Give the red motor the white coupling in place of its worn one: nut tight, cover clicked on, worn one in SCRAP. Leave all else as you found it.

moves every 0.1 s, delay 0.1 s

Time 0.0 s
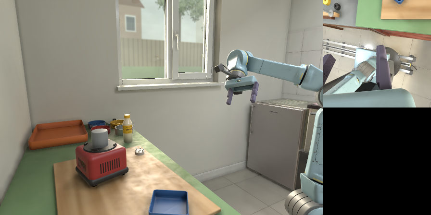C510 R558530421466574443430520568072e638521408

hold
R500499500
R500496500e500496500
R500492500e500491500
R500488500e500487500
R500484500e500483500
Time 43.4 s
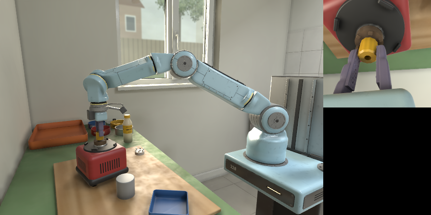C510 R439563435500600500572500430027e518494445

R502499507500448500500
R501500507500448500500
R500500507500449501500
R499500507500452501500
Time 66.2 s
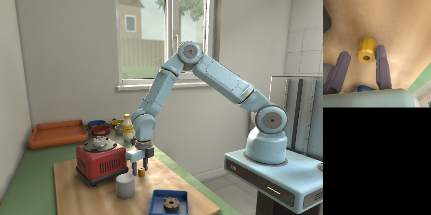C510 R481600435500600500568500573044e525486460

hold
R500499500500500500460
R500500500500500500460
R500500500500500500460
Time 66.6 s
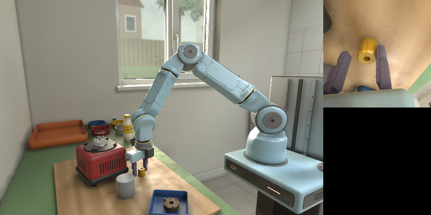C510 R480600434500600500568500573034e525486460

R500500500500500500466
hold
hold
hold
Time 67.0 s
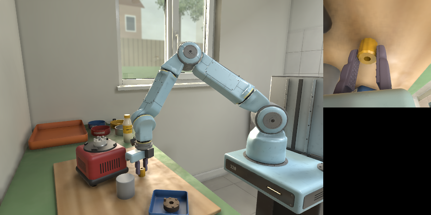C510 R480600434500600500568500573027e525486460

hold
R500494500
R500487500
R500476500500502500500
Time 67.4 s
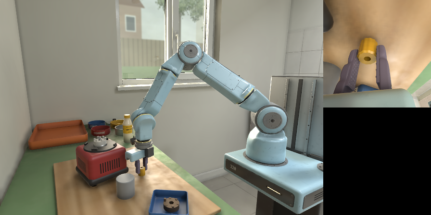C510 R480598434500600500568500573027e527484460

R498466501500503500500
R495455501500504500500
R493448501499504500500
R489447501499504499500
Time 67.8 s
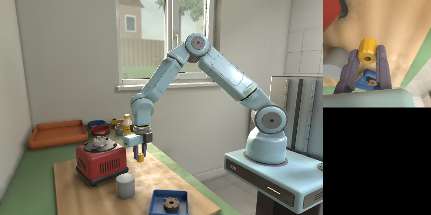C510 R479580435500600499572501570027e535475461

R484447502500505499500
R478450501500505500500
R473454502500504500500
R465460504500504500500
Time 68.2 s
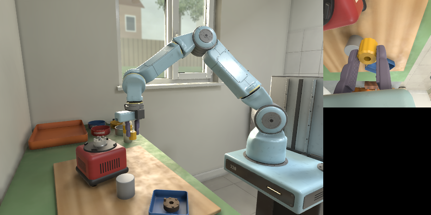C510 R469557436500600499577500564027e539471460

R458469504500505500500
R453483504500505500500
R451497505500504500500
R458512505501503500500
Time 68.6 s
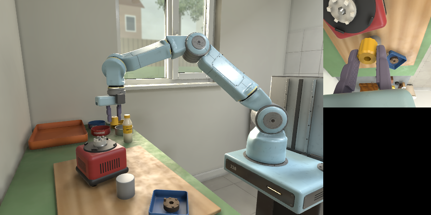C510 R450549438500600499581500559027e528482456

R468521503501503500500
R480522501
R490516501500501500500
R496508501
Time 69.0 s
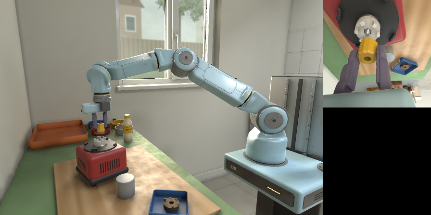C510 R440556439501600500583499556027e519494454

hold
hold
hold
R500502501500494501500
R499504502500488501500
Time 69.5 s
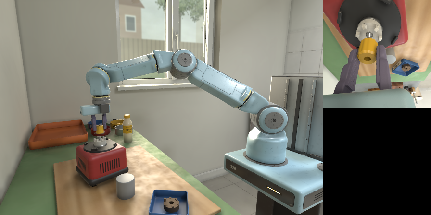C510 R440557439501600499583500556027e519494454

R498506502500488500500
R498508501500490500500
R499510500500494500500
R500510501
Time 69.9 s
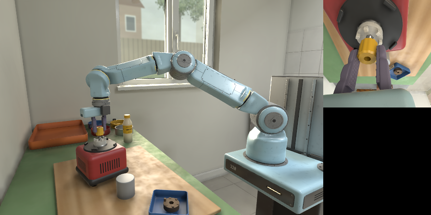C510 R439560439500600500571500570027e518496455

R500509500
R500507500
R500504500
hold
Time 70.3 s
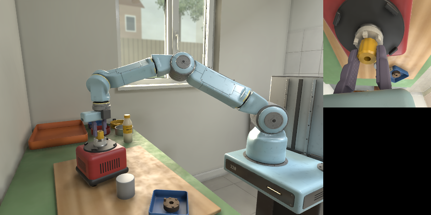C510 R439564439500600499571500570027e517497455

hold
hold
R501500500500509501500
R501500499500520501500
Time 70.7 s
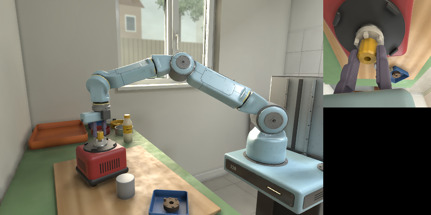C510 R439564439500600500574500567026e517496455

R502500497500531500500
R502500496500539500500e501496496
R501500495500546500500
R500500495500549500500
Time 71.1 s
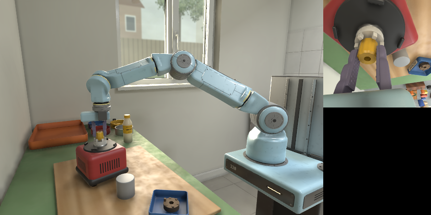C510 R440564437500600500599500517026e518495452

R499500495500551500500
R498500494500552500500
R497500495500552500500
R496500495500552500500
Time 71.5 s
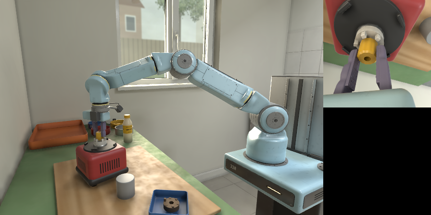C510 R439564435500600500587500451026e518494448

R495500496500553500500
R494500497499554500500
R494500498499554500500
R493500499499554500500
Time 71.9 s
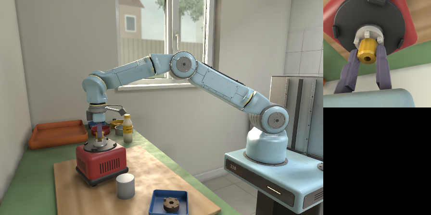C510 R437564434500600500515500401026e516497441

R494500500499553500500
R494500501499553501500
R494500503499554501500
R495500503499554501500
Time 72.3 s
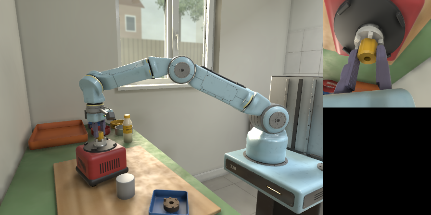C510 R434564435500600501439501421026e515500437

R496500504499554501500
R497500505499554501500
R498500505499553501500
R500500506499553501500e501499499
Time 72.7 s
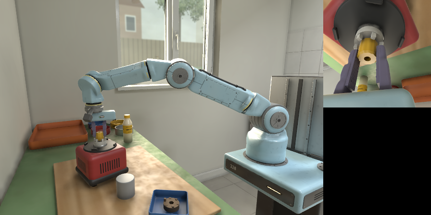C510 R433564437501600500401501490026e514503434

R501500506499553501500e502497498
R502500505499554501500e503496495
R502500504499547501500
R503500504499538502500
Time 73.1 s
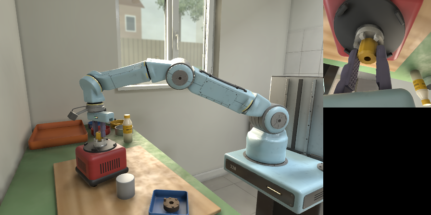C510 R434564439501600500417501555026e514503433

R502500502500524501500
R500500501500510501516
hold
hold
